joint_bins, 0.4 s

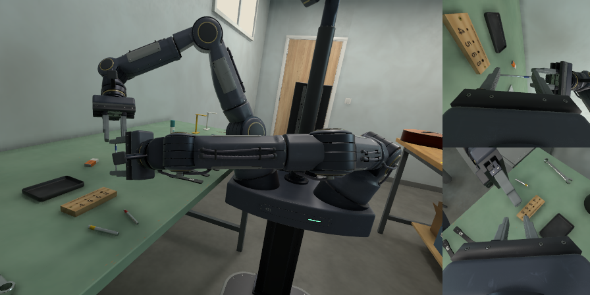R joints 41 11 -26 88 37 80 -121, 339 -516 151, 49 43 -76, 67 -74 2, 31. L joints -32 93 56 42 -4 36 4, 391 -473 114, -26 -92 -30, -27 -23 94, 69. Torso joints 515. Camera 886 -66 331, -93 -25 -26, -28 95 11

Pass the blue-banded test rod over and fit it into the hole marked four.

125 129 130 133 129 121 128 65 128 128 128 128 128 128 128 137 128
